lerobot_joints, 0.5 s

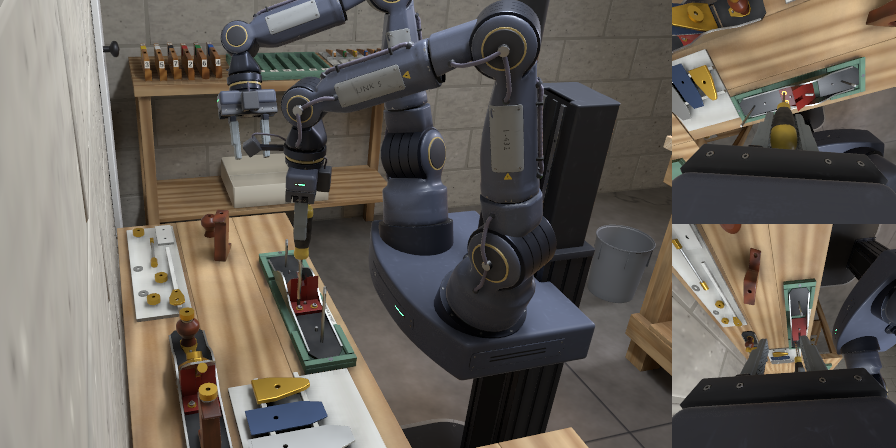R joints -33 12 -49 99 19 77 70, 403 -225 1094, 0 50 -87, -100 0 0, 46. L joints -62 25 -32 103 -4 65 12, 368 28 1055, 1 0 -100, -36 -93 0, 29. Torso joints 527. Base. Camera 651 1018 1612, -29 -83 -47, -95 30 6
{"right_j1.pos": -33.2, "right_j2.pos": 11.6, "right_j3.pos": -49.1, "right_j4.pos": 98.7, "right_j5.pos": 18.8, "right_j6.pos": 77.2, "right_j7.pos": 69.7, "right_grip.pos": 41, "left_j1.pos": -62.4, "left_j2.pos": 25.4, "left_j3.pos": -32.4, "left_j4.pos": 103.4, "left_j5.pos": -4.3, "left_j6.pos": 64.9, "left_j7.pos": 12.1, "left_grip.pos": 26, "t1.pos": 526.7, "forward.pos": 0.0, "left.pos": 0.0, "turn_left.pos": 0.0}

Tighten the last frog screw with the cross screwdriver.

{"right_j1.pos": -33.2, "right_j2.pos": 11.8, "right_j3.pos": -49.0, "right_j4.pos": 98.6, "right_j5.pos": 18.9, "right_j6.pos": 77.3, "right_j7.pos": 69.7, "right_grip.pos": 41, "left_j1.pos": -60.3, "left_j2.pos": 25.2, "left_j3.pos": -29.9, "left_j4.pos": 104.1, "left_j5.pos": -5.5, "left_j6.pos": 63.9, "left_j7.pos": 3.7, "left_grip.pos": 0, "t1.pos": 526.5, "forward.pos": 0.0, "left.pos": 0.0, "turn_left.pos": 0.0}
